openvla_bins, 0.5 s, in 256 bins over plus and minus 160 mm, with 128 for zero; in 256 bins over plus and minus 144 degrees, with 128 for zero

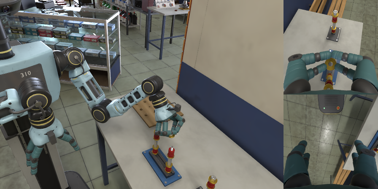R -269 183 619, -4 82 57, 74 -36 57, 112, tips 19 -66 131, 19 66 131, -19 66 131, -19 -66 131. L 131 165 801, 41 91 8, -72 37 -58, 0, tips 19 8 105, 19 -6 104, -19 -17 110, -19 17 110. Base. Camera 802, 3 -82 -57

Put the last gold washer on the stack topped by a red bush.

128 128 128 128 128 128 255 128 128 128 128 128 128 128 128 128 128 128 128 129 147 124 128 128 128 0 128 128 128 128 128 128 128 128 128 128 128 128 128 128 128
